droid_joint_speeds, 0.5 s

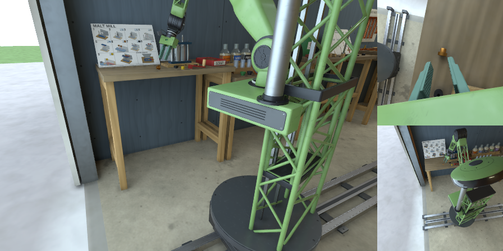R joints 8 39 110 41 43 -145, 800 12 863, 0 45 -89, 97 21 11, 35. Torso joints 560. Base. Camera -367 773 1018, 70 -59 -40, -64 -77 1

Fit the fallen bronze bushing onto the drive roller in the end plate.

[0.08, 0.06, 0.10, 0.56, 0.03, 0.00, 0.67, 0.000, 0.000, 0.000, 0.000]
